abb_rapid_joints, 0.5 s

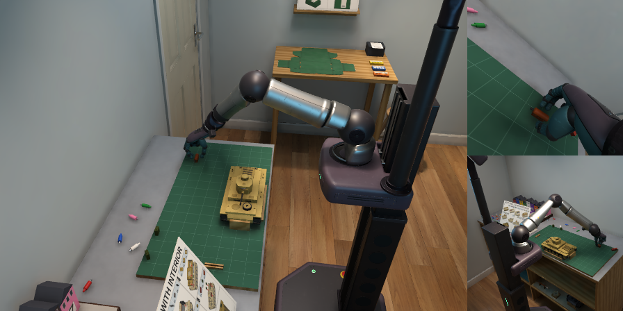R joints 2 71 -39 78 -76 -41 82, 653 -213 43, 0 -1 -100, 100 6 0, 29, tips 15 25 124, 24 69 125, 6 69 125, -10 40 66, -21 39 60. Torso joints 801. Base. Camera 291 1112 1010, 12 -81 -58, -99 -15 0
MoveAbsJ [2.1,71.1,-38.9,78.0,-76.1,-41.0,82.0], vmax, fine, tool0;
g_MoveTo 29.4;
Set_thumb [15.0,24.6,123.9];
Set_index [23.5,69.0,125.3];
Set_middle [6.4,69.0,125.1];
Set_ring [-9.7,40.0,65.7];
Set_little [-21.4,39.1,59.5];
Set_torso [801.0];
Set_base [0.0,0.0,0.0];

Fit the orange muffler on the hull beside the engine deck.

MoveAbsJ [2.3,71.6,-38.7,77.6,-76.0,-41.0,81.9], vmax, fine, tool0;
g_MoveTo 20.7;
Set_thumb [15.0,28.6,123.9];
Set_index [23.5,64.0,125.3];
Set_middle [6.4,64.0,125.1];
Set_ring [-9.8,39.9,65.6];
Set_little [-20.8,39.1,59.4];
Set_base [-0.1,0.0,0.0];
